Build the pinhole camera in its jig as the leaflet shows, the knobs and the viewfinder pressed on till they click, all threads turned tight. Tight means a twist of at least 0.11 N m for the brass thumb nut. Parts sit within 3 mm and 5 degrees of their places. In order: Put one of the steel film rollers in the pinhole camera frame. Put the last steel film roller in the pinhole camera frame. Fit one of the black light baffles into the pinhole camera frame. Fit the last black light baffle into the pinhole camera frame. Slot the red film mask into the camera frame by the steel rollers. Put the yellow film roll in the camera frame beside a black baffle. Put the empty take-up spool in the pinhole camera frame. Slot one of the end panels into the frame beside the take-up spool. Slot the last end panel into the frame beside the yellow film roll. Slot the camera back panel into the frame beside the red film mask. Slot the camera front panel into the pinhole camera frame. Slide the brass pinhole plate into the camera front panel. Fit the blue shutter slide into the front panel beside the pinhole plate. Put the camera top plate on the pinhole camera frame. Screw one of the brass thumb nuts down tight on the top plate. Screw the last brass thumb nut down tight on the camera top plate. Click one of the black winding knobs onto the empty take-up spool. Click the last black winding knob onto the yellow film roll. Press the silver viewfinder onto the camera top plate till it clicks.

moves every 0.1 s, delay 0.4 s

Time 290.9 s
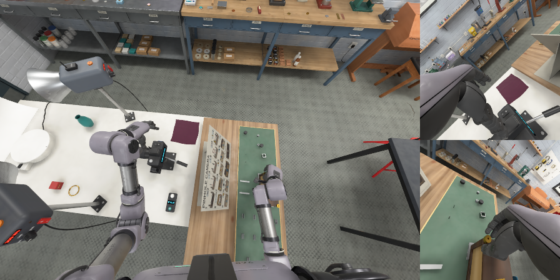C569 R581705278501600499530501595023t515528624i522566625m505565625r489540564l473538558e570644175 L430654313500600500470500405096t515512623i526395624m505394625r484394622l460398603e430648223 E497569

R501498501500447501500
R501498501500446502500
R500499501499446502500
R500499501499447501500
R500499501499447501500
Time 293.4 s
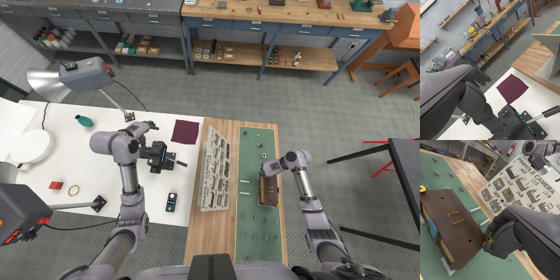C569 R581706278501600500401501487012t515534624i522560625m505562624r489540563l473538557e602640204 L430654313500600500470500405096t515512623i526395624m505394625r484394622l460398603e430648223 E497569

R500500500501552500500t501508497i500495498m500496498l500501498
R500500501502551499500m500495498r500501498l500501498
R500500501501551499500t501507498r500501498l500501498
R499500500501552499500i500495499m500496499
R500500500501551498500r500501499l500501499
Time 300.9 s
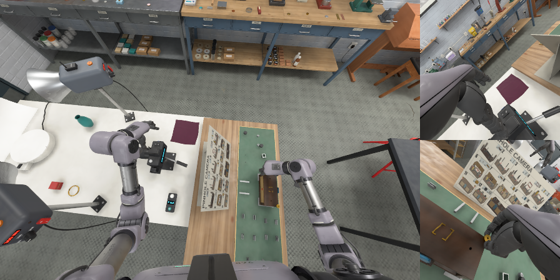C569 R581706279501600500402500518005t512536623i522560626m505552623r488541557l473538554e604638199 L430654314500600500470500405096t515512623i526395624m505394625r484394622l460398603e430648223 E497569

R499501497500520501500
R499500497500520500500
R498501497500520500500
R498501497500520500500t509531485i498476489m500493496r500501499l500501499
R499501497500520500500
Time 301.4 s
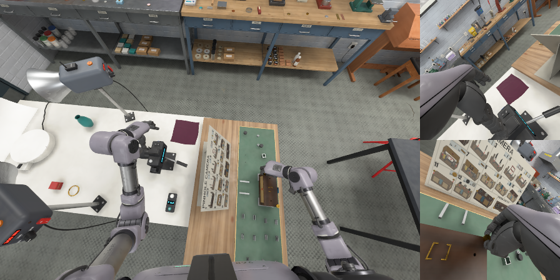C569 R581706278500600500415500552004t513537623i522561626m505552623r488542556l472539552e605635191 L430654314500600500470500405096t515512623i526395624m505394625r484394622l460398603e430648223 E497569

R498501497500520500500
R498501497500520500500
R498501498500520500500
R499500498500520500500
R498500498500520500500t507529485i498474488m500494497
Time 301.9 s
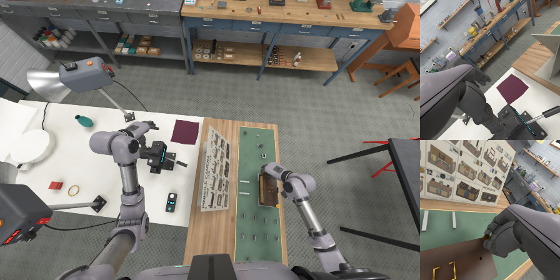C569 R581706278500600500439500579004t514538623i522562626m505552623r488543556l472540551e600636182 L430654314500600500470500405096t515512623i526395624m505394625r484394622l460398603e430648223 E497569

R498500499500520499500
R498500499500519499500
R499500499500520500500
R499500499500520500500i498473488m500495498
R499500500500520500500
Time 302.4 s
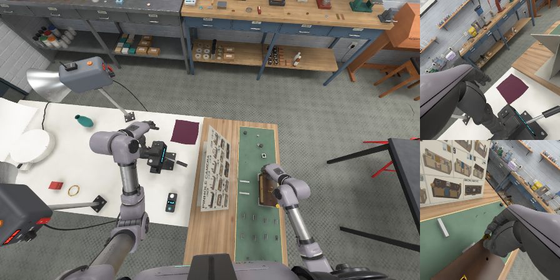C569 R581706278500600500471500596004t515538623i522562626m505552623r488543556l472540551e588639176 L430654313500600500470500405096t515512623i526395624m505394625r484394622l460398603e430648223 E497569

R498500500500520500500
R499500500500520499500
R499500500499520499500
R499500501499520500500
R498500501500520500500m500496499
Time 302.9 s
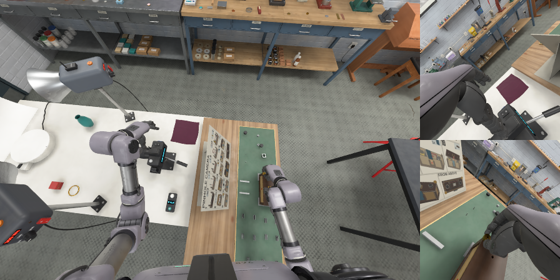C569 R581706278500600500507500600004t515538623i522562626m505551623r488543556l472540551e575643174 L430654313500600500470500405096t515512623i526395624m505394625r484394622l460398603e430648223 E497569

R498500501500520500500
R499500501500520500500
R499500501500520499500
R499500501500520499500
R498500502500520500500
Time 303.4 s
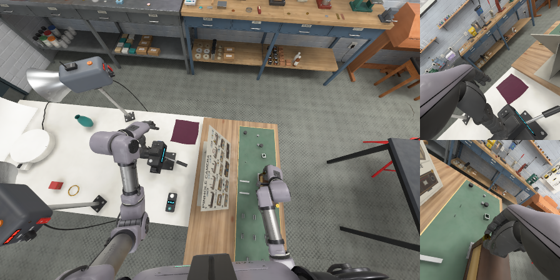C569 R580706278500600500542500591004t515537623i522561626m505551624r488543556l472540551e562645176 L430654313500600500470500405096t515512623i526395624m505394625r484394622l460398603e430648223 E497569

R499500502500520500500
R499500502500520500500
R498500502500520500500
R499500502500520500500
R499500502500520500500
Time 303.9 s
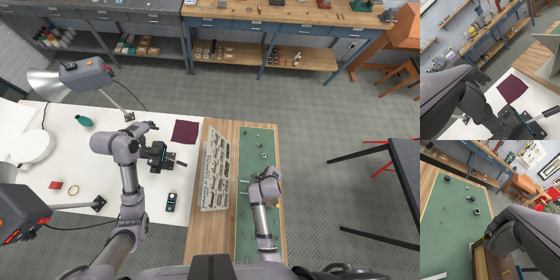C569 R580706278500600500572500570004t515537623i522561626m505551624r488543556l472540551e553647180 L430654313500600500470500405096t515512623i526395624m505394625r484394622l460398603e430648223 E497569

R499500502500520500500
R498500503500520500500
R498500502500520500500
R499500502500520501500
R500500502499518501500t510529486i498475489m500494497
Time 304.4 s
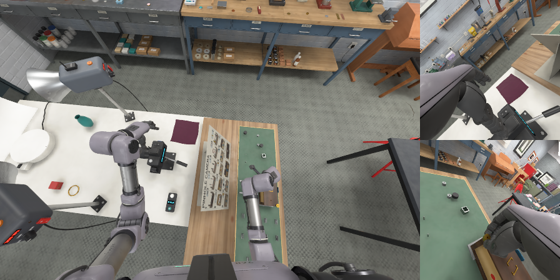C569 R580705280500600500591500541004t514537623i522561626m505552624r488543556l472540551e548648189 L429654314500600500471500404096t515512623i526395624m505394625r484394622l460398603e431647224 E497569

R500500500500494499500
R499500499t513529486m500491496
hold
hold
hold
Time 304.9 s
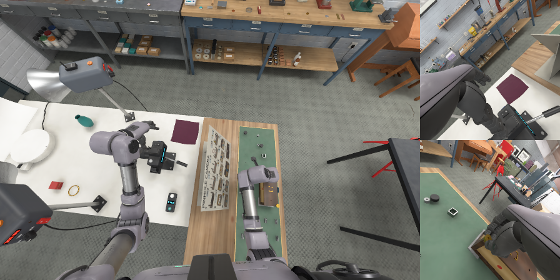C569 R580706279500600501598500520005t512538623i522561626m505554625r488543556l472540551e546649192 L430654314500600500470500405096t515512623i526395624m505394625r484394622l460398603e430648223 E497569

hold
Rt507519493i499484494m500496498
Rt501503499i500497499m500499500
Rt500499500i500501500m500501500
hold
Rt501499500i500501500m500501500
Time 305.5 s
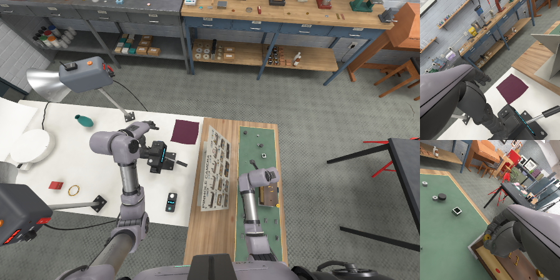C569 R580706278501600501597499525006t513537623i522562626m505554624r488543556l472540551e546649190 L430654313500600500470500405096t515512623i526395624m505394625r484394622l460398603e430648223 E497569

Rm500501500
Rt501496500i500503500m500505500
Rt501491500i501506499m500512500r500498504l500498503
Rt501492500m500514500r500497506l500499504
Rt501495501i500502499m500512500r500498508l500499504
Ri500498500m500503501l500499505
Rm500498501r500500504l500499504
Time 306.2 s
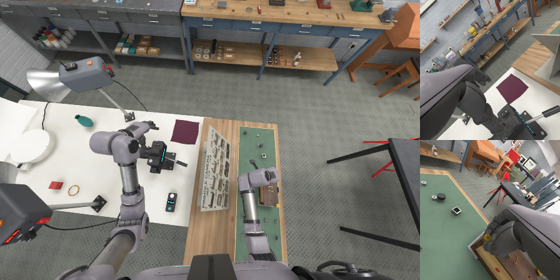C569 R580706278501600500597499524013t514533623i522565626m505557624r488543556l472540551e546649191 L430654313500600500470500405096t515512623i526395624m505394625r484394622l460398603e430648223 E497569

Rr500500503l500499504
Rm500497500
R500500500500500501500
R500498501499498501500
R501497502499495501500
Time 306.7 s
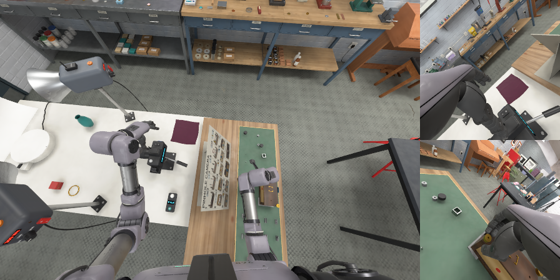C569 R580706278501600501597499524026t515527624i522567626m505568625r489540564l473538558e546649191 L430654314500600500470500405096t515512623i526395624m505394625r484394622l460398603e430648223 E497569

R500498502500491501500
R500500500500483500500
R500500499500468500500
R501500498500457500500
R502500498500453500500
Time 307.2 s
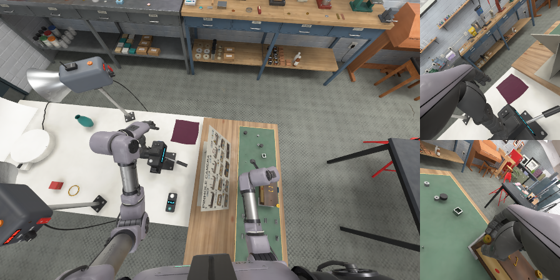C569 R580705279499600500596501529025t515527624i522567626m505566625r489540566l473538559e547649190 L430654314500600500470500405096t515512623i526395624m505394625r484394622l460398603e430648223 E497569

R501500499500451501500
R501499500501451501500
R501499500501452501500
R501499499500452501500
R501499500500451501500
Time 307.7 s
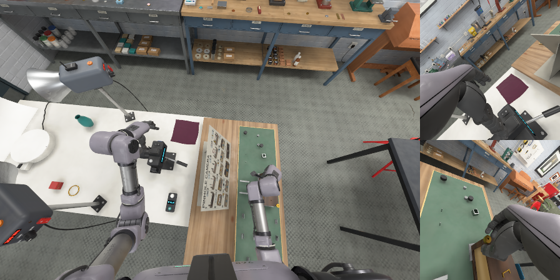C569 R580705278500600498556501583025t515527624i522567626m505566625r489540566l473538559e560646177 L430654313500600500470500405096t515512623i526395624m505394625r484394622l460398603e430648223 E497569

R501499500500451501500
R501500500500459501500
R501501500500477501500
R500502500
hold
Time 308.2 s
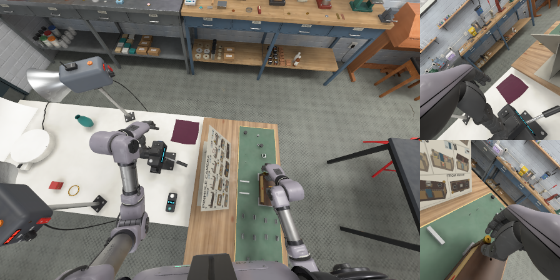C569 R581705278501600499470501595025t515527624i522567626m505566625r489540566l473538559e591639178 L430654313500600500470500405096t515512623i526395624m505394625r484394622l460398603e430648223 E497569

hold
R500500500t500501500i500498500m500499500
R499501500t500505500i499494500m500496500
Rm500495500
R499501500500501500500t500505500i499494500m500495500
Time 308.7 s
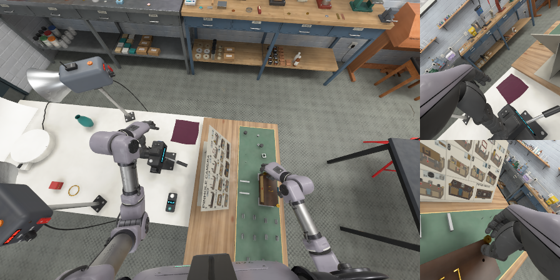C569 R581706278501600500444501583025t515527624i522567626m505566625r489540566l473538559e598637181 L430654314500600500470500405096t515512623i526395624m505394625r484394622l460398603e430648223 E497569

Rt500505500i499494500m500495500
Rt500505500i500499499m500495500
R500501500500501500500t500506500m500495500
Rt501505499i500495499m500498499
Rt502518494i499487497m500493496r500500498l500500499
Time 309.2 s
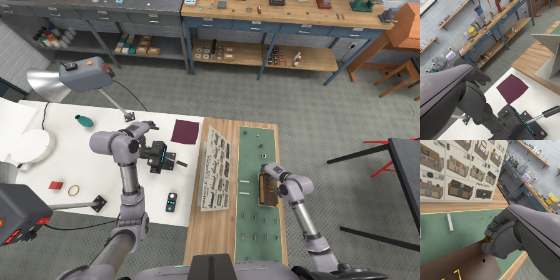C569 R581706278501600499445501583014t515531625i522561626m505560625r489540566l473538559e597637181 L430654313500600500470500405096t515512623i526395624m505394625r484394622l460398603e430648223 E497569

Rt504530487i498481494m500487492r500500497l500500497
R501501499500501500500t505535482i498479491m500484491
Rt505534483i498481492r500500497
R500500500500501500500t506534483i498480491m500483491r500500497l500500498
R500500500500503500500l500500498
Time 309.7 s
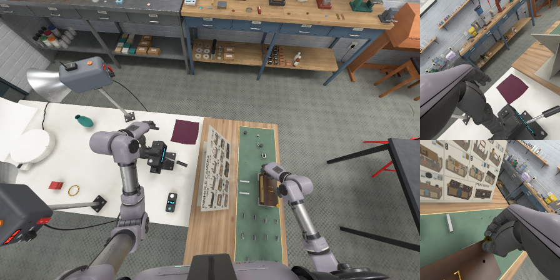C569 R580706278501600499446501584009t514534625i521558626m505558625r489540564l473538558e597637181 L430654313500600500470500405096t515512623i526395624m505394625r484394622l460398603e430648223 E497569

R500500500500505500500r500500497l500500498
R500500500500510500500l500501498
R500500500500516500500
R500500500500519500500r500501497l500501498
R500500500500519499500
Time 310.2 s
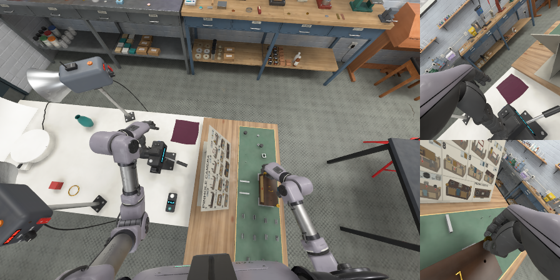C569 R581706278500600499449501586007t513535624i521557626m505558625r489540560l473538555e596638180 L430654313500600500470500405096t515512623i526395624m505394625r484394622l460398603e430648223 E497569

R500500500500519499500
R499500500500519500500t508534483r500501499l500501498
R500500500500515500500
R500500500500510499500
R500500500500507499500t510534483i498481492m500482491r500501499
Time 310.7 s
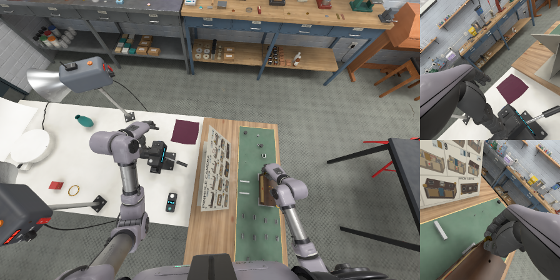C569 R580706278500600499479501598008t512535624i521557625m505558625r488541557l473539552e585641176 L429654313500600500470500405096t515512623i526395624m505394625r484394622l460398603e430648223 E497569

R500500500500506500500
R500500499500507500500
R500500499500507500500
R500500500500507500500
R500500500500507500500
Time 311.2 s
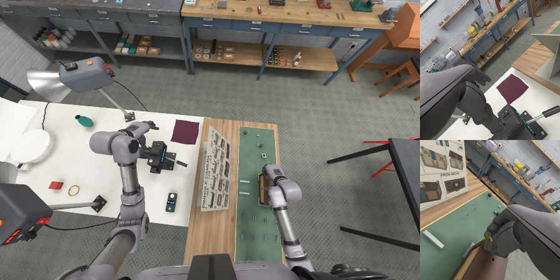C569 R580706278500600499498501600008t512535624i521557626m505558625r488543555l472540551e578642175 L430654313500600500470500405096t515512623i526395624m505394625r484394622l460398603e430648223 E497569

R500500500500506499500
R500500500499506499500t511534483
R500500500499507500500
R500500500500507500500
R499500499500507500500
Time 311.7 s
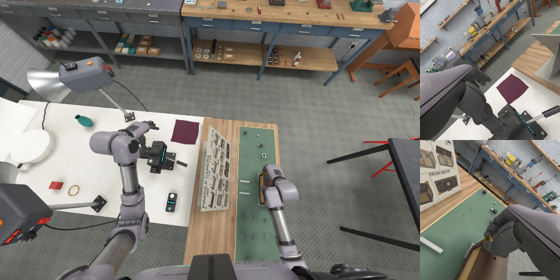C569 R580706278500600500510500599008t512535624i521557626m505558625r488543555l472540551e573643175 L430654313500600500470500405096t515512623i526395624m505394625r484394622l460398603e430648223 E497569

R500501499500507500500
R500501499500499500500t497521488i499486493
Rt496520489i499484493m500487493
R501500497
hold
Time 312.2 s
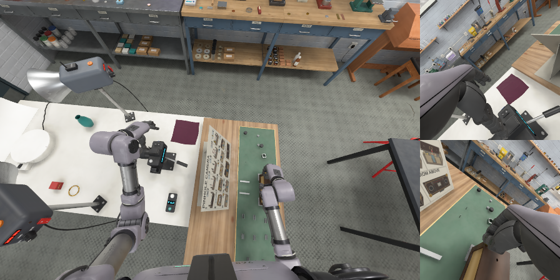C569 R580706279500600500522500597000t524548620i521553624m505554623r488543555l472540551e569644175 L430654314500600500470500405096t515512623i526395624m505394625r484394622l460398603e430648223 E497569

Ri498479491m500490495
Rt498518490
R501503495499501500500
R501503495499505500500
R500503495499510500500t499518490i498477490
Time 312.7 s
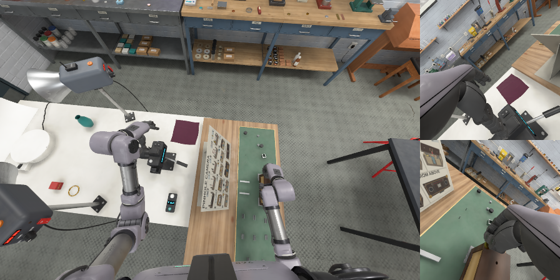C569 R580705280500600501519499598000t521551619i521557626m505549622r488543555l472540551e570644175 L430654314500600500470500405096t515512623i526395624m505394625r484394622l460398603e430648223 E497569

R500503495499513500500t499518490
R500503495499513500500m500491495
R500503495499511500500
R499503495499509500500
hold
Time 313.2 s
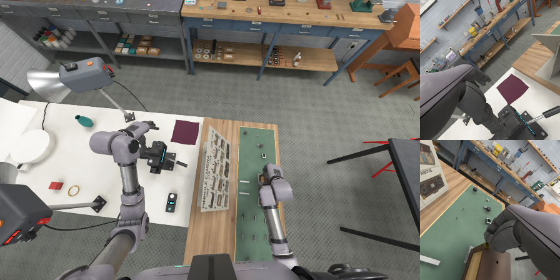C569 R580705280500600501531499595000t520551619i521558626m505549622r488543555l472540551e566645176 L430654314500600500470500405096t515512623i526395624m505394625r484394622l460398603e430648223 E497569

Rt500519489
hold
hold
Ri498478491
R500504493t499510494i499483493m500496497r500499502l500500502
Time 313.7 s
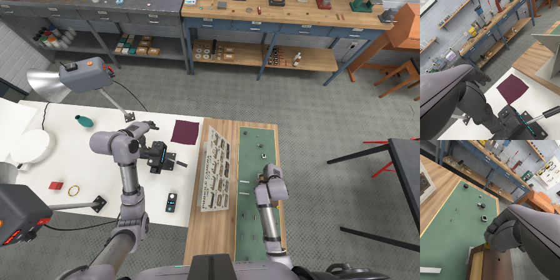C569 R580705280500600501542499591000t519552619i521558627m505549622r488543555l472540551e562646177 L430654314500600500470500405096t515512623i526395624m505394625r484394622l460398603e430648223 E497569

R501504491498499501500t497492502i500497498m500507501r500499505l500499504
R501504489498498501500t496478505i501510500m500516503r500498509l500499506
R502505488498496500500t495474506m500517504r500500507l500500506
R501505489498492500500t494468507i500505499r500499505l500499505
R500501498500501500500t492463508m500505501r500499503
R499502497t491459508m500501500
Rt490459506l500499501
Rt491459504
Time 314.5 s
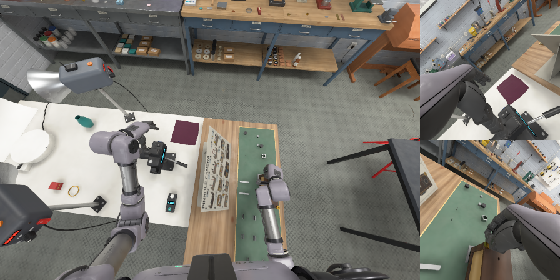C569 R581704279500600501538500592000t521552617i522567627m505564625r489541564l473539557e565645175 L430654314500600501470500405096t515512623i526395624m505394625r484394622l460398603e430648223 E497569

Rt491458503
hold
hold
Rt492461503
R499512487t492461503
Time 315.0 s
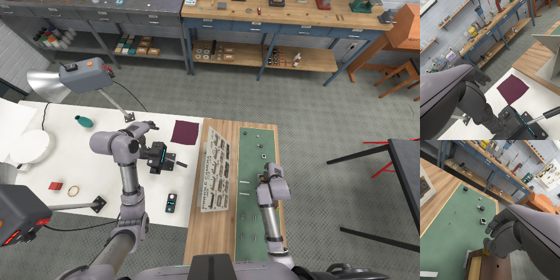C569 R581702282500600502540498591013t517539621i522566625m505567626r489540566l473537560e564646177 L430654314500600501470501405096t515512623i526395624m505394625r484394622l460398603e430648223 E497569

R499514488t492460503
R499515487t492460502
R499515487
R499515487t493461501
R499515487
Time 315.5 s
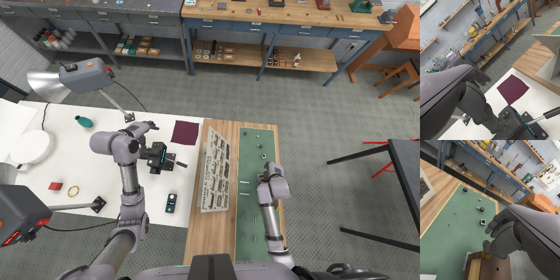C568 R581703283500600503540498591017t516535623i522566625m505567626r489540566l473537560e564646178 L430654314500600501470501405096t515512623i526395624m505394625r484394622l460398603e430648223 E497569

R499514487
R499501496500500500500
hold
R499504493t495473498
Rt496478498
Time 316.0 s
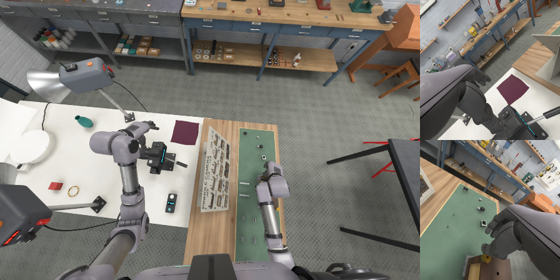C569 R581704283500600502540498591024t515527625i522566625m505567626r489540566l473537560e564647179 L430654314500600501470501405096t515512623i526395624m505394625r484394622l460398603e430648223 E497569

Rt496479499
Rt496481499
Rt496483500
Rt497484500
R500507492t497486500
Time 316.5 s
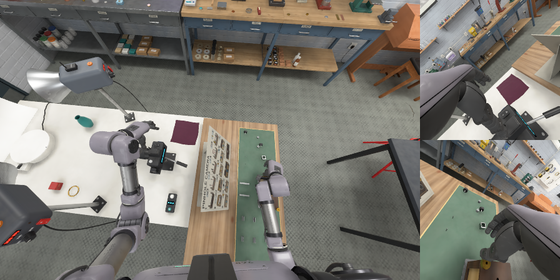C569 R581703285500600503541497591032t514520625i522566625m505567626r489540566l473537560e564647180 L430654314500600501470500405096t515512623i526395624m505394625r484394622l460398603e430648223 E497569

R500508494t497486500
R500508495t497486500
R500508495t497488500
R501508495t497489499
R501508495t497490499
R501508496t497491499
R501508497t497492500
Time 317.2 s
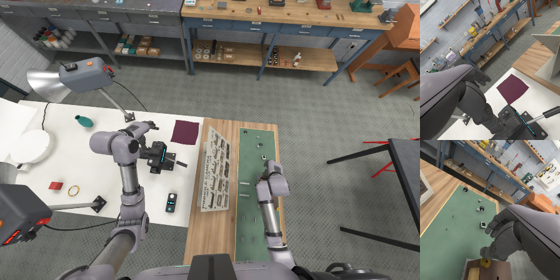C569 R581704285500600503541498591030t514521626i522566625m505567626r489540566l473537560e564647180 L430654314500600500470500405096t515512623i526395624m505394625r484394622l460398603e430648223 E497569

R501507497t497494500
R501507497t497495501
R501506497t497497501
Rt497498501
Rt497499500
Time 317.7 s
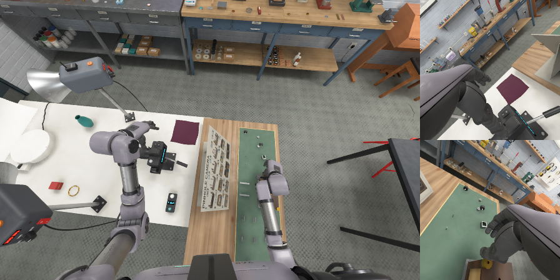C569 R582706286499600502541498591031t515521624i522566625m505567626r489540566l473537560e565647182 L430654314500600500470500405096t515512623i526395624m505394625r484394622l460398603e430648223 E497569

Rt498499500
Rt498500500
Rt499500500
hold
Rt500499500
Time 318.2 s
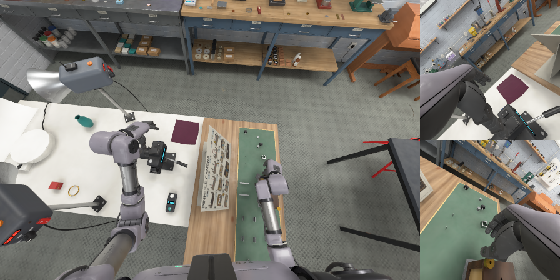C569 R582707286500600502541498591029t514523625i522566625m505567626r489540566l473537560e565647182 L430654314500600500470500405096t515512623i526395624m505394625r484394622l460398603e430648223 E497569

Rt500499499
Rt501499499
Rt501500500
Rt501500500
Rt501501500
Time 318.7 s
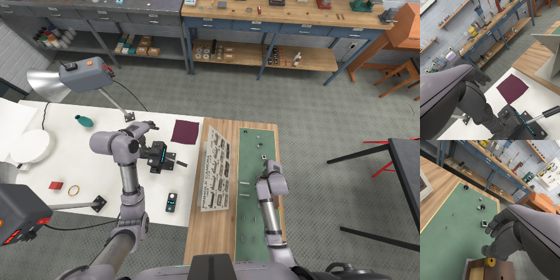C569 R582707285500600502541498591026t513526625i522566625m505567626r489540566l473537560e565647182 L430654314500600500470500405096t515512623i526395624m505394625r484394622l460398603e430648223 E497569

R500498502
R499494507
R499488510t500501500
R499482507
R500480503
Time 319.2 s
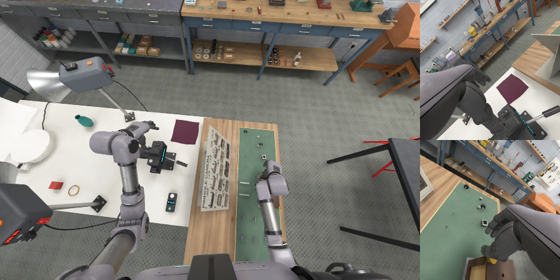C569 R582707285500600502540498591025t515526624i522566625m505567626r489540566l473537560e565647182 L430654313500600500470500405096t515512623i526395624m505394625r484394622l460398603e430648223 E497569

R500483502
R500489501
R500495500
hold
R500500500
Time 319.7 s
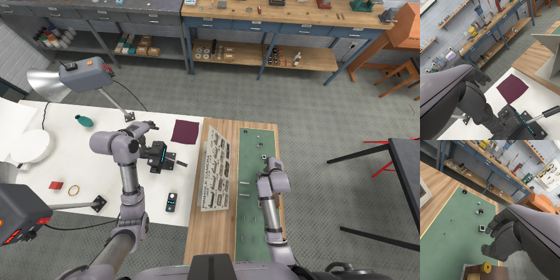C569 R582700288500600502540498591024t515527624i522566625m505567626r489540566l473537560e565648184 L430654313500600500470500405096t515512623i526395624m505394625r484394622l460398603e430648223 E497569

hold
R500500499500497500500t500497501i500503500m500503500
R501500496500491500500t500493500i501507500m500506500
R503500492499484500500t500490500i501510500m500509500
R504500488499477500500t500489500i501511500m500511500
R504500486500472500500t500489500i501511500m500511500
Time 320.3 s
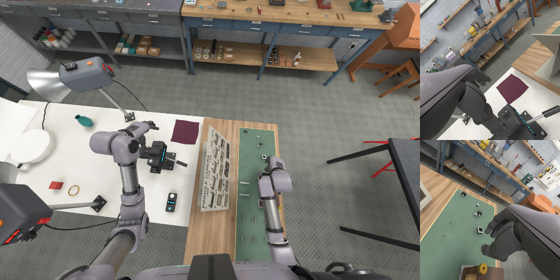C569 R582698288500600502540498592024t515527624i522566625m505567626r489540566l473537560e566648183 L430654313500600500470500405096t515512623i526395624m505394625r484394622l460398603e430648223 E497569

R505500484500468500500t500488500i501511500m500512500
R505500484500467500500t500488500i501511500m500511500
R505500484500467500500t500488500i501511500m500511500
R504501483500467501500t500488500i501511500m500511500
R504500483500466501500t500489500i501511500m500511500
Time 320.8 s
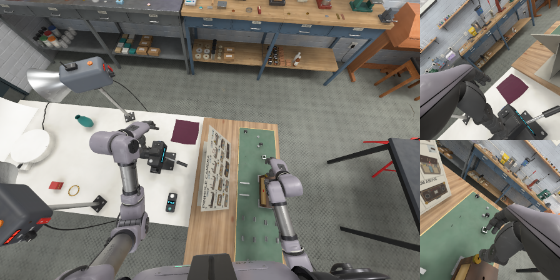C569 R583698283500600501502499600053t515513625i524581626m505581626r489540566l473537560e586641177 L430654313500600500470500405096t515512623i526395624m505394625r484394622l460398603e430648223 E497569

R505500484499467500500t500491499i501507500m500509499
R505500484499467500500i500505500
R505501484499467501500t500498500m500503500
R505500484499467500500m500501500
R504500484500468500500
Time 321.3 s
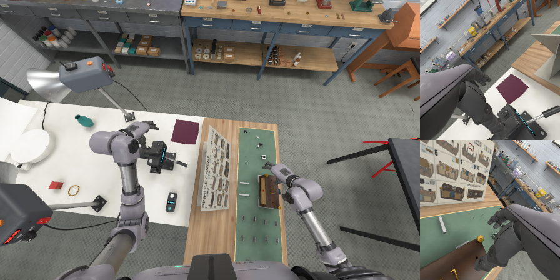C569 R585698274500600501444499583089t515495625i525599626m505598626r489540566l473537560e613624178 L430654313500600500470500405096t515512623i526395624m505394625r484394622l460398603e430648223 E497569

R504500485499471501500
R504500487499473500500
R503500491499479500500
R502501493499485500500
R501500497
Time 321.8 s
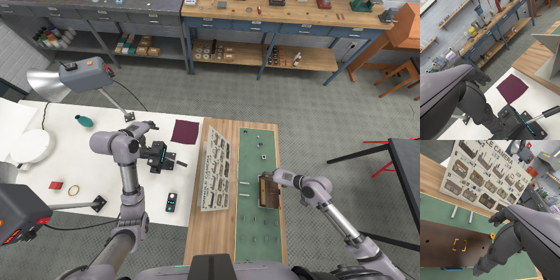C569 R588698265501600501407500537096t515492624i526602625m505602625r489540566l473537560e626614188 L430654313500600500470500405096t515512623i526395624m505394625r484394622l460398603e430648223 E497569

hold
hold
hold
R500507500
R500514499
